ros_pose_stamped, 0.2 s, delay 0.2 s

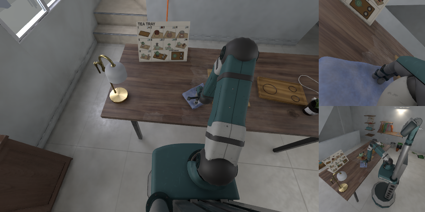R 558 -98 27, 11 -2 -99, 97 -23 11, 95, tips 15 -4 124, 21 106 124, 4 106 126. Base. Head 0 60. Camera 6 173 848, 50 0 -87, 0 -100 0
pose: {position: {x: 0.5581, y: -0.0982, z: 0.0273}, orientation: {x: 0.782, y: 0.621, z: 0.035, w: 0.041}}
gripper: {position: 0.0950}
thumb: {thumb_x: 0.0153, thumb_y: -0.0036, thumb_z: 0.1240}
index: {index_x: 0.0208, index_y: 0.1064, index_z: 0.1239}
middle: {middle_x: 0.0041, middle_y: 0.1064, middle_z: 0.1256}
base: {forward: 0.0000, left: 0.0000, turn_left: 0.000}
head: {pan: 0.002, tilt: 1.047}

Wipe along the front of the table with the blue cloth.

pose: {position: {x: 0.4546, y: -0.0902, z: 0.0239}, orientation: {x: 0.792, y: 0.609, z: 0.033, w: 0.042}}
gripper: {position: 0.0960}
thumb: {thumb_x: 0.0167, thumb_y: -0.0068, thumb_z: 0.1234}
index: {index_x: 0.0214, index_y: 0.1061, index_z: 0.1244}
middle: {middle_x: 0.0036, middle_y: 0.1059, middle_z: 0.1251}
